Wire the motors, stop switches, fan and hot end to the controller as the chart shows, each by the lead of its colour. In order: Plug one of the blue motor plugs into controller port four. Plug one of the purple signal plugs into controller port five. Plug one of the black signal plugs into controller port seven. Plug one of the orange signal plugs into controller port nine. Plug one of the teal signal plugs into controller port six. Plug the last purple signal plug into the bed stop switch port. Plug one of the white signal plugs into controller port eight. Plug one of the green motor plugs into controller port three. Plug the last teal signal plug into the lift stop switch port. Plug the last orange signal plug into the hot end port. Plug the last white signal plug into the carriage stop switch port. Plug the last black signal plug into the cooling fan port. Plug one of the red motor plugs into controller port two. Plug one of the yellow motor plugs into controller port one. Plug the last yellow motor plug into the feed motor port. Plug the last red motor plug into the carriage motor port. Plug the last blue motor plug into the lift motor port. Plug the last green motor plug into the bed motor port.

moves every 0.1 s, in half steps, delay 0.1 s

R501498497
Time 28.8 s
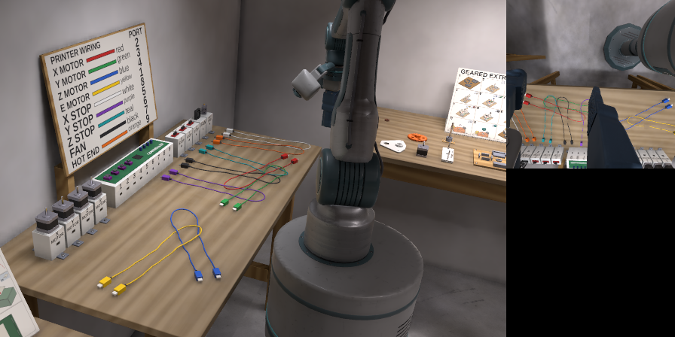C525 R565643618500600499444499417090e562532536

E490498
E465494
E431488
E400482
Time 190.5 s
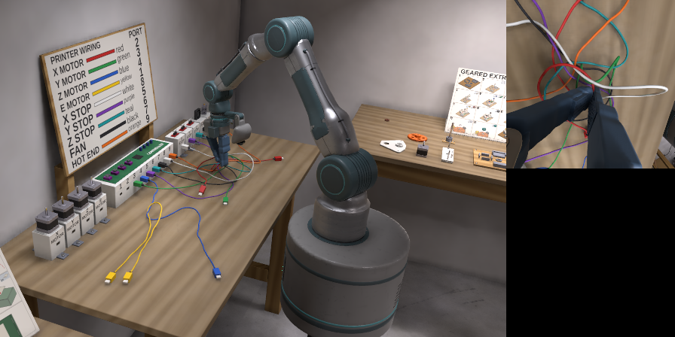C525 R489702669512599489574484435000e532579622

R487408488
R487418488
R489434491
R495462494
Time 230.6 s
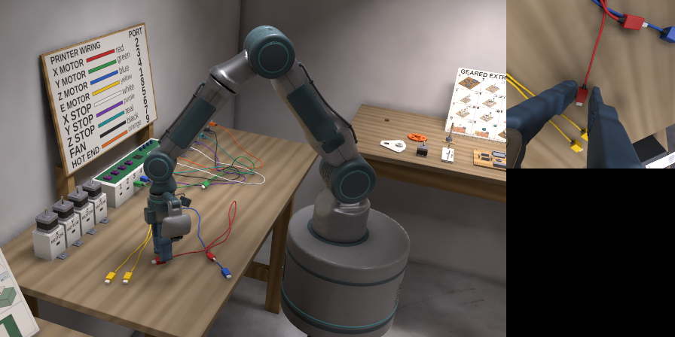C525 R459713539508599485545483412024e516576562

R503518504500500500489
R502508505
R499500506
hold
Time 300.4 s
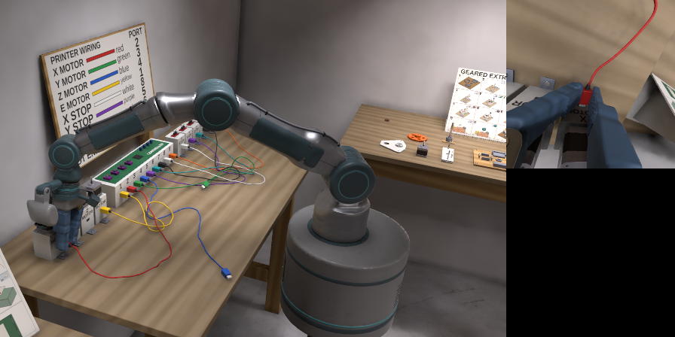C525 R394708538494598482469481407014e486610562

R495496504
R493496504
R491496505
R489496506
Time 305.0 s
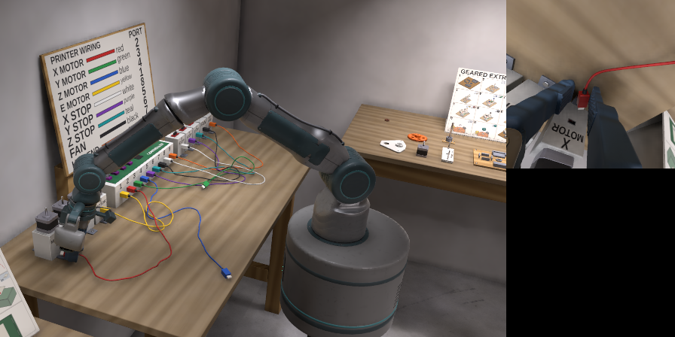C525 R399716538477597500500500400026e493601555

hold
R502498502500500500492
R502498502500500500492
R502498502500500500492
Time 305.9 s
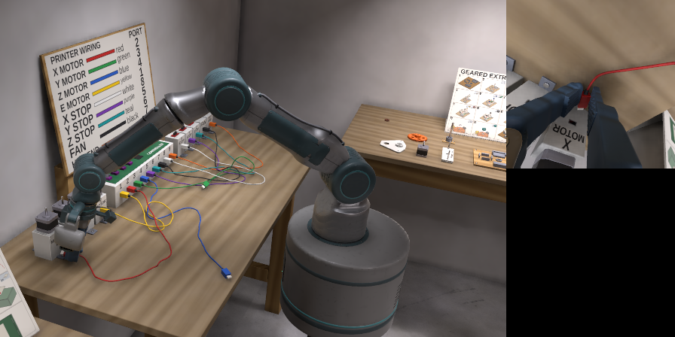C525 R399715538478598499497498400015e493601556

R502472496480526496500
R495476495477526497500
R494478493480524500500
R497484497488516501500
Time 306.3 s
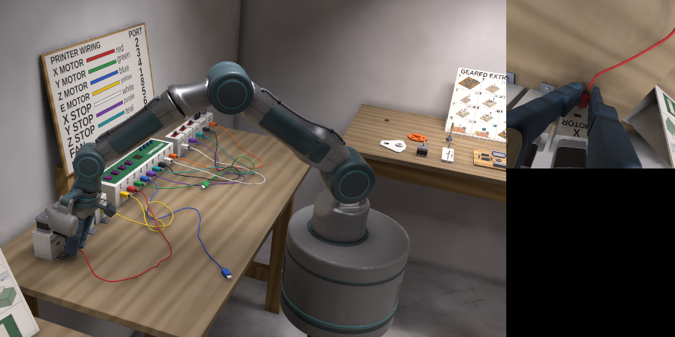C525 R399710536479597488477483404015e494598559

hold
hold
hold
hold
R497498503491498503500
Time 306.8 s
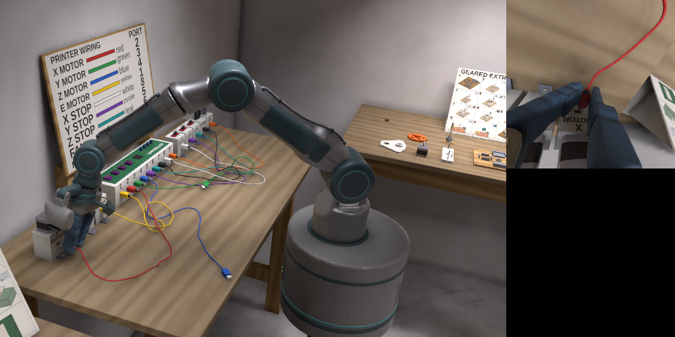C525 R398708536478596485471478407015e495597560

R491500505481498507500
R488500508
R487498507498500501500
R492496503508500497500
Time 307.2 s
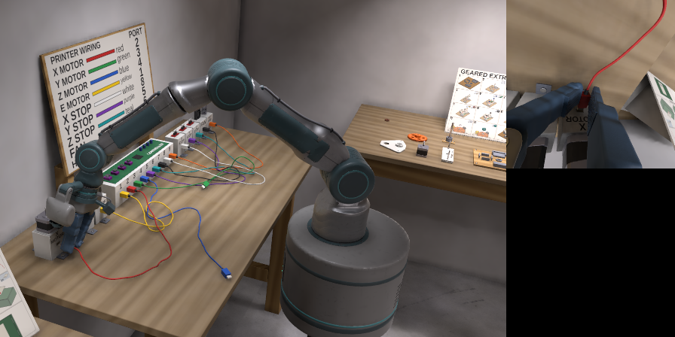C525 R396708537475594476472470409015e494598563

R496498501
R496496501495500504500
R494496502484500508500
R489496504491500503500
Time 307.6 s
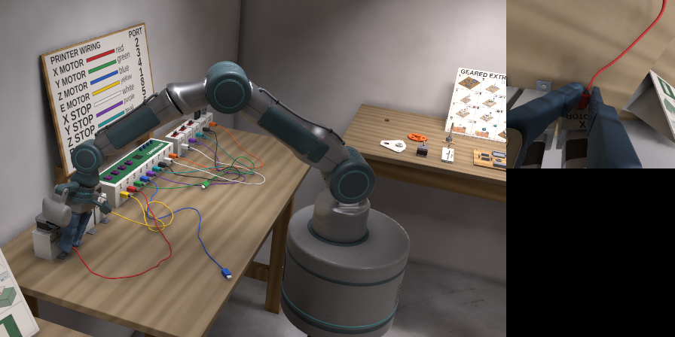C525 R395708537476594478472471409014e493599563

R486498507504500499500
R482498509
R477498508
hold
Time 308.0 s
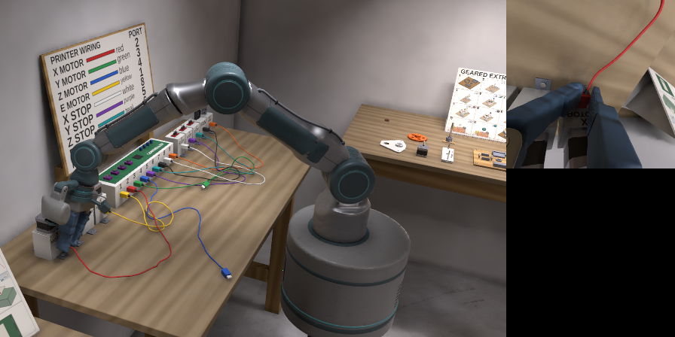C525 R394708537476594476471470409014e492601564

hold
R492498503
R499496503502500506510
R501496502501500504504
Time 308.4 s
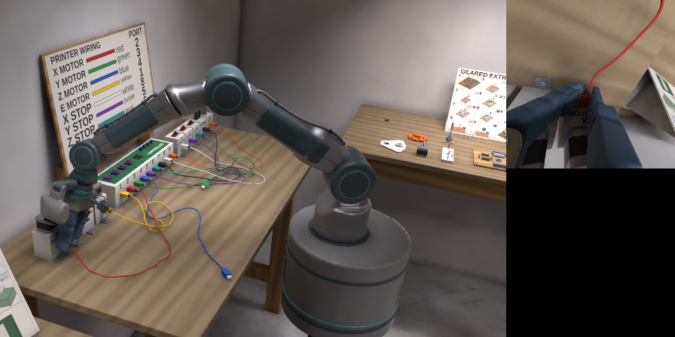C525 R394708538476594476471469409014e491601564

R501496502
hold
hold
hold
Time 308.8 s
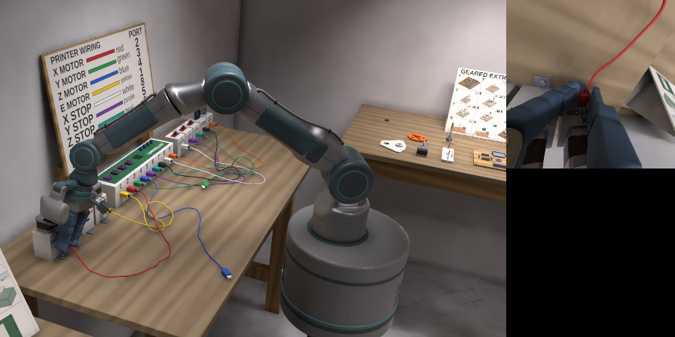C525 R393708537475594476471469409019e492600564

R505494502
R510482503
R515470505500498500503
R524458502
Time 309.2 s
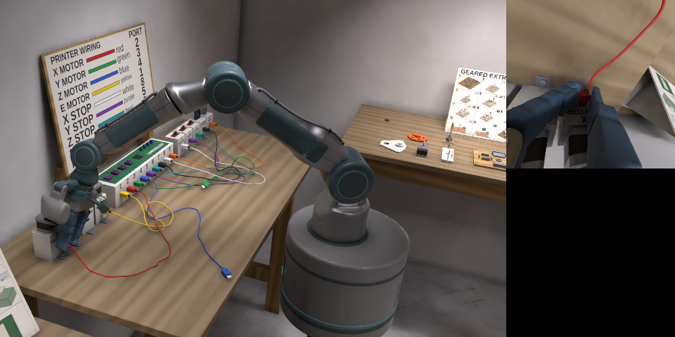C525 R394707538475594476472469409019e493599564

R533454497500496500505
R547462494502486499500
R559478492501472497500
R561490494501464496500
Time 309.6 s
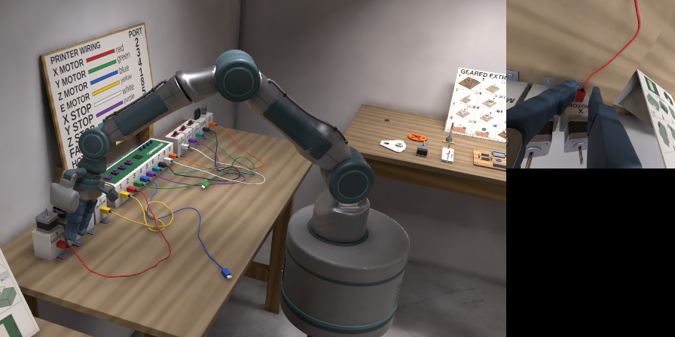C525 R401699537476594475477470408024e499591564

R559496496501464496500
R557498499503464495500
R558498498504462496500
R558498496502462498500
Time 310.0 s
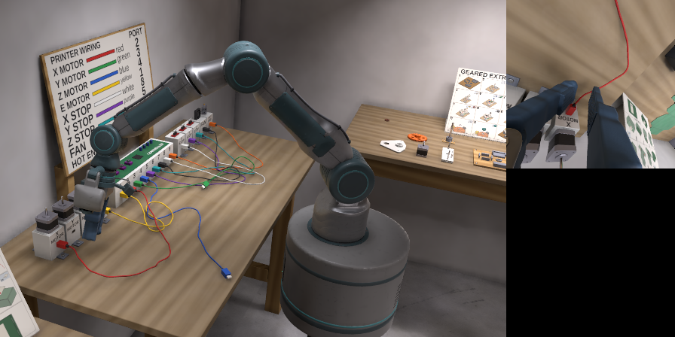C525 R413698536486595471501471404024e503586565

R558498497502464498503
R559498497502464496500
R557498499503462496500
R556498498503462497500
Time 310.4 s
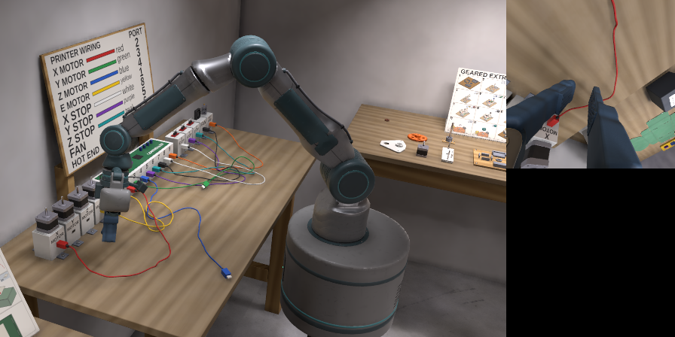C525 R425698535495595470528473408027e507583565

R558496499505464498500
R557496498505464498500
R557498498504464497500
R557498499504464498500
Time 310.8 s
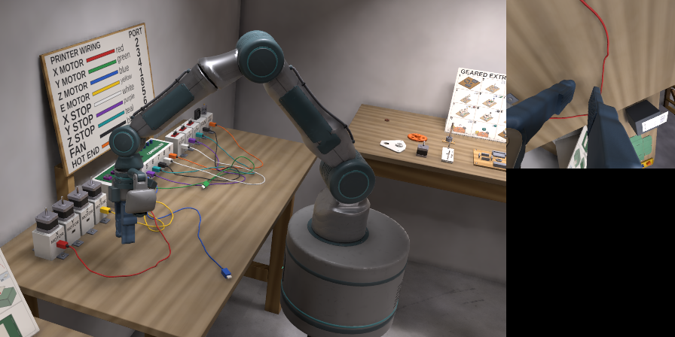C525 R437698535504596473552475418027e511580564

R557498499503464500500
R557498500503462500500
R555498500504462498503
R555498498504464499500
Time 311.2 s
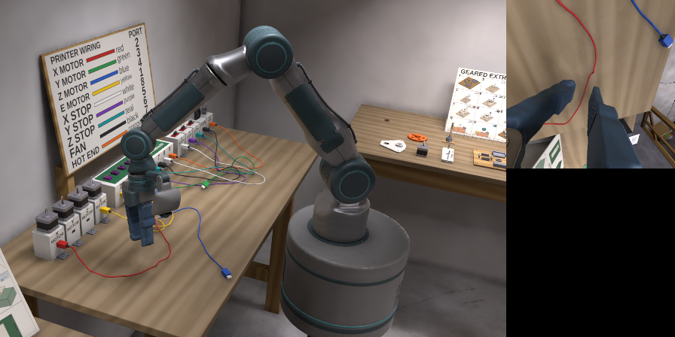C525 R449698534512597478573476436027e516576563

R556498499504464499500
R556498500504464499500
R556498500503464501500
R555496499503464501500
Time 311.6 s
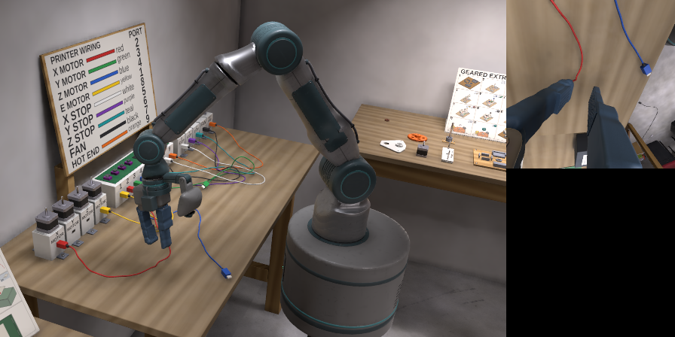C525 R461698534517597485588478457030e520573561

R556496500504464500500
R554498499504462501500
R553498499502462501500
R555498500502464502500
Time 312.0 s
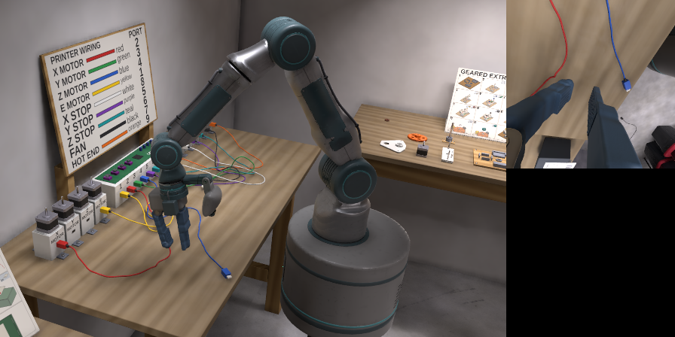C525 R473698534519598492596480483030e527570559

R556498500504464502503
R554498500504464502500
R554498500502464502500
R554502500502464502500
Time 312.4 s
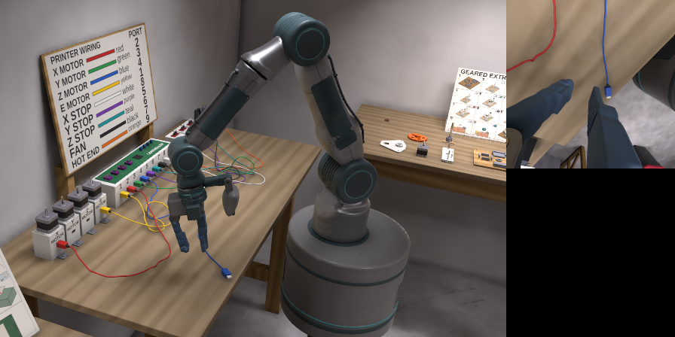C525 R484698533519598500598482510030e534566558

R553504499502464502500
R554508499502464500500
R549510499502466501500
R530508499502478501500
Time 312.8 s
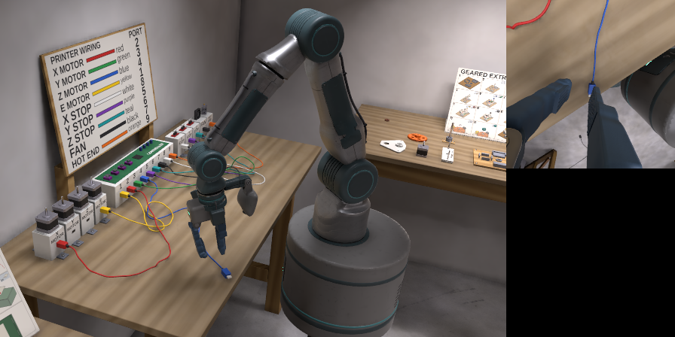C525 R495700533516599506592483536033e541564557

R511500501
R504498502
hold
hold
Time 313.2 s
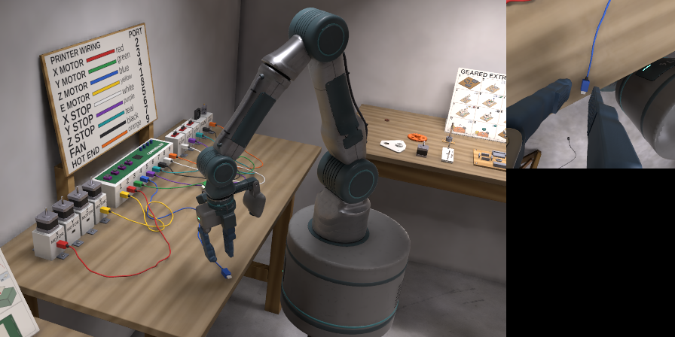C525 R499701533515598508588483545033e542563556

hold
R506518505499498502494
R509540509499494502491
R510546507
R508542507500496500500
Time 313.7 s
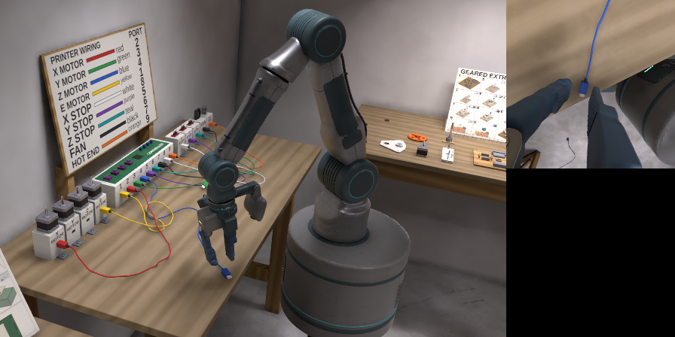C525 R500705534514599508587483547030e540564555

R506536506
R503528502
R502522501
R502518501500500500489
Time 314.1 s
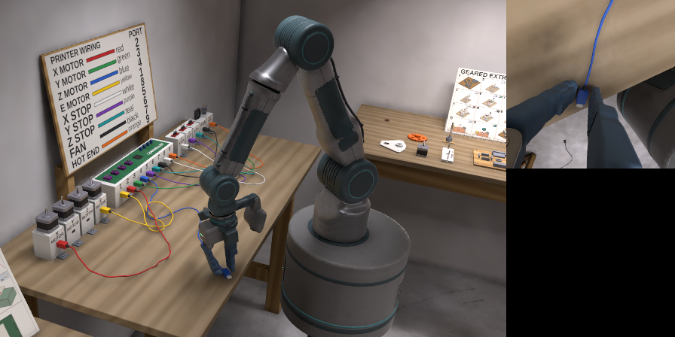C525 R501714535515599508586483548024e534568552

R500510500
R497504498500500500476
hold
hold
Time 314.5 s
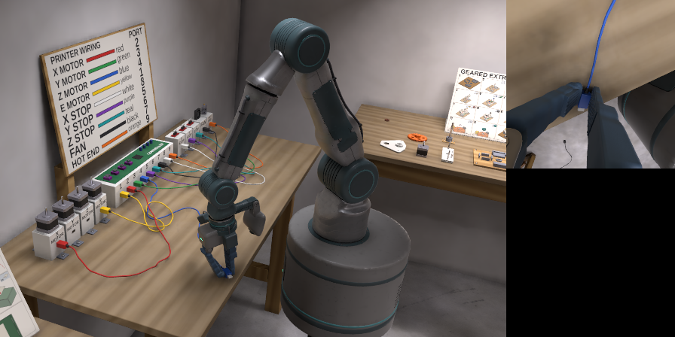C525 R501716535515598509586482548015e531569551

hold
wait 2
R494482499499506502500
R490456501499512502500
R489432508499518502500
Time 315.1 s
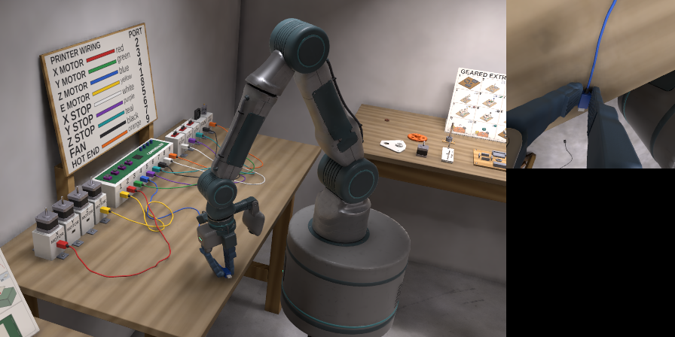C525 R500715534515598508587483547015e532569551

R484424510500526500500
R472438513501532498500
R462460515501536498500
R456480517500538500500
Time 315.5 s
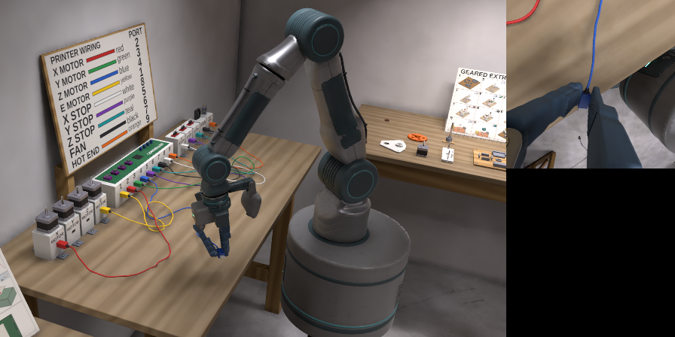C525 R495701536516599505594483530015e540564558

R456490518500538500500
R456494519500538500500
R456496518500538500500
R456498517500538500500
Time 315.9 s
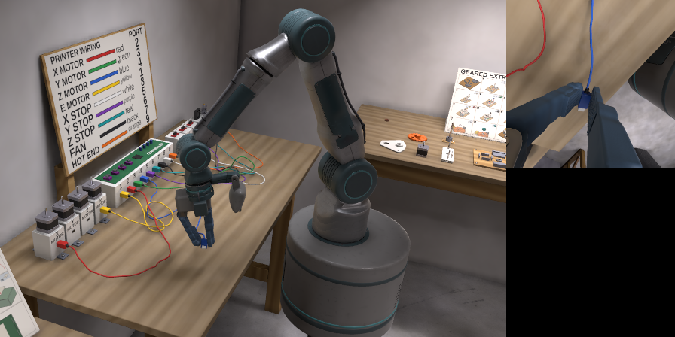C525 R485698540518598500598482502015e535565560

R455498518500536500500
R456498518500536500500
R455498519500538502500
R455496518501538502500
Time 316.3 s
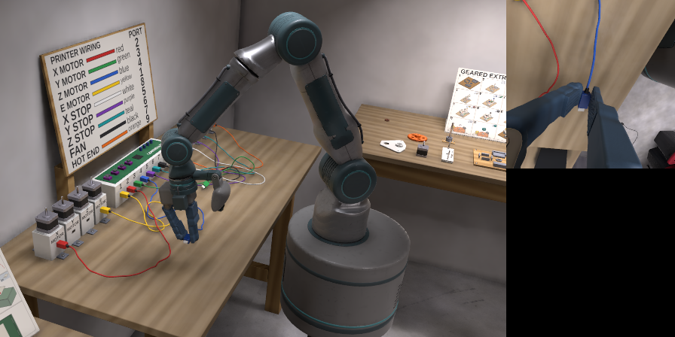C525 R475698543518598495595481474015e529568563

R455496518500538500500
R455498517500538500500
R456498519498538501500
R455496519498536501500
